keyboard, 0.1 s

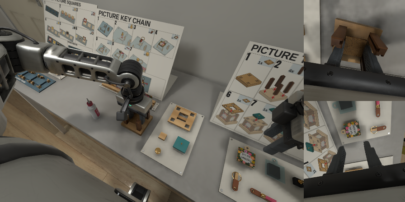R 294 320 139, -1 100 0, -49 0 -87, 40. L -57 439 282, 0 100 0, -87 0 49, 41. Base. Head 25 50. Camera 461, 0 77 64, 100 0 0

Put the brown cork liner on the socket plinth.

L> z19
